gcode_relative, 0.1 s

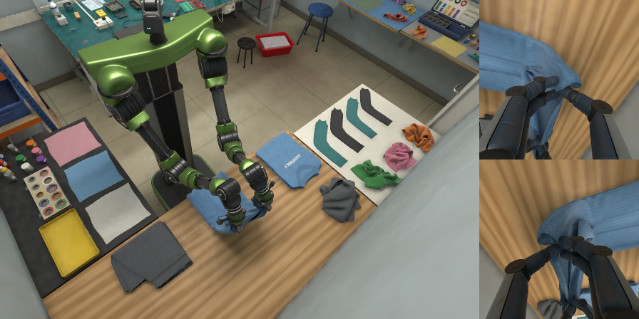R 684 -101 1011, 2 0 -100, -99 17 -2, 0, tips 0 -6 142, 12 8 144, -12 7 144. L 690 52 1011, 2 0 -100, 98 19 2, 0, tips 0 6 142, 12 -9 145, -12 -7 144. Base. Camera 946 -387 2160, -38 38 -84, 63 77 7

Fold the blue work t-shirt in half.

T1 G91 G1 X11.1 Y0.3 Z-2.5 A0.0 B-0.3 C-0.1 S0.0
T2 G91 G1 X10.2 Y-0.5 Z-2.3
